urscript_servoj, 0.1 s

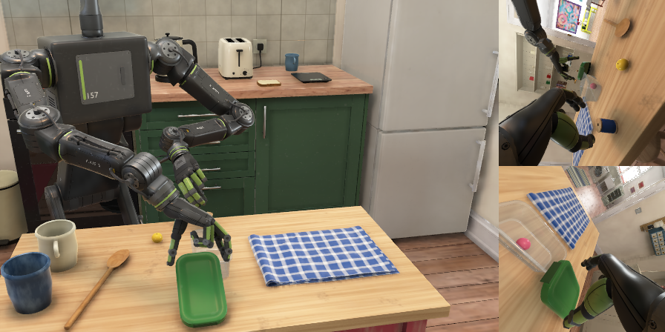R joints 74 9 -80 38 87 -42 -50, 701 -50 105, 30 -13 -94, 42 91 1, 96, tips 15 -12 123, 24 106 124, 6 106 125, -10 40 66, -21 39 59. L joints 31 42 -77 128 -24 -76 39, 421 121 84, 56 33 -76, -74 61 -28, 56, tips 15 -13 124, 24 -83 126, 6 -84 125, -10 -40 65, -22 -39 59. Torso joints 426. Camera 1485 -486 674, -75 55 -37, 59 81 0
servoj([1.2916, 0.1524, -1.3937, 0.6591, 1.5212, -0.7341, -0.8677]) # right
rq_move(0) # right
set_thumb([0.015, -0.012, 0.123]) # right
set_index([0.024, 0.106, 0.124]) # right
set_middle([0.006, 0.106, 0.125]) # right
set_ring([-0.010, 0.040, 0.066]) # right
set_little([-0.021, 0.039, 0.059]) # right
servoj([0.5482, 0.7328, -1.3522, 2.2363, -0.4119, -1.3307, 0.6858]) # left
rq_move(107) # left
set_thumb([0.015, -0.013, 0.124]) # left
set_index([0.024, -0.083, 0.126]) # left
set_middle([0.006, -0.084, 0.125]) # left
set_ring([-0.010, -0.040, 0.065]) # left
set_little([-0.022, -0.039, 0.059]) # left
set_torso([0.426])

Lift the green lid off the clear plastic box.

set_index([0.024, 0.106, 0.125]) # right
servoj([0.5485, 0.7373, -1.3521, 2.2395, -0.4093, -1.3300, 0.6876]) # left
rq_move(122) # left
set_thumb([0.015, -0.014, 0.124]) # left
set_index([0.024, -0.079, 0.126]) # left
set_middle([0.006, -0.081, 0.125]) # left
set_ring([-0.010, -0.040, 0.067]) # left
set_little([-0.021, -0.039, 0.059]) # left
